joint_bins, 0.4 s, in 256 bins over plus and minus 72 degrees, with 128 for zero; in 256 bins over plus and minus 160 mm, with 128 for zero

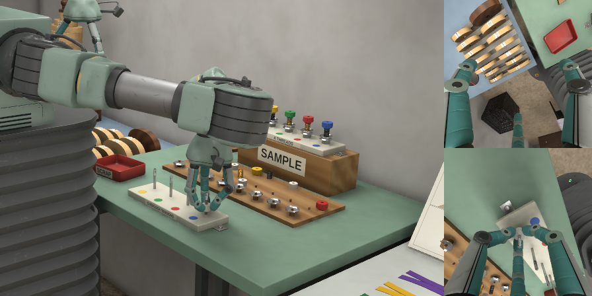R joints 79 69 -89 132 -132 104 92, 348 -311 40, 0 0 -100, -50 87 0, 13, tips 0 -12 146, 14 8 146, -12 7 146. L joints 120 51 -95 121 -104 118 -59, 382 230 261, 0 0 -100, 0 -100 0, 142, tips 0 82 147, 71 -41 147, -71 -41 147. Torso joints 308. Base. Camera -494 -1268 559, 64 70 -30, 75 -67 4

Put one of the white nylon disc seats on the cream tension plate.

130 128 124 128 129 125 130 1 128 128 128 128 128 128 128 128 128 128 128 128 128 128 128 128 255 128 128 128 128 128 128 128 128 128 128 128 128 128
